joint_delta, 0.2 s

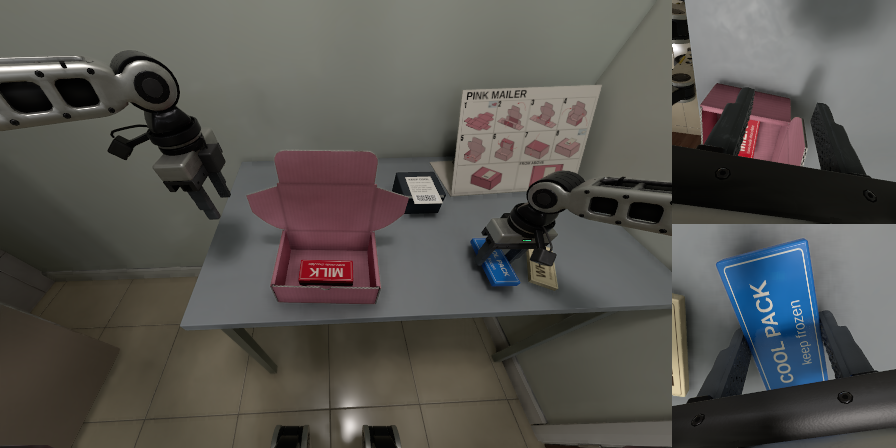R joints 86 65 -113 93 86 -63 29, 426 -373 38, 0 0 -100, -2 100 0, 58. L joints 104 51 -107 101 101 -80 -44, 452 228 199, -1 -7 -100, 100 -2 0, 50. Torso joints 463. Base. Head 0 49. Camera 119 0 514, 66 0 -75, 0 -100 0

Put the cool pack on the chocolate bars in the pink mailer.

R512507505512501484484497 L499500500500499501500500 B500500500
